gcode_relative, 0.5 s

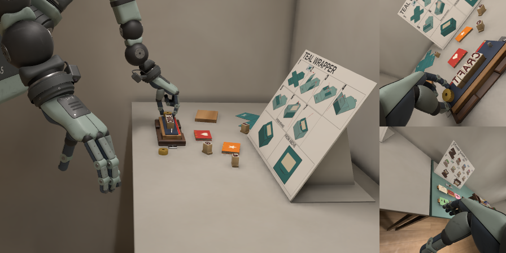R 483 -380 175, 0 0 -100, 94 -34 0, 81, tips 13 -10 103, 18 89 104, 3 90 105, -11 90 102. L 421 379 45, -1 0 -100, -96 -27 1, 10, tips 2 -24 104, 25 -56 105, 5 -37 59, -8 -35 52. Base. Camera 738 -972 461, -17 93 -31, 98 19 4

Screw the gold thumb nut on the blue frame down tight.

T2 G91 G1 X0.0 Y0.0 Z0.0 A0.0 B0.0 C0.0 S0.0
T2 M100 (thumb) 8.5 -14.9 -3.0
T2 M100 (index) -5.8 15.0 -3.1
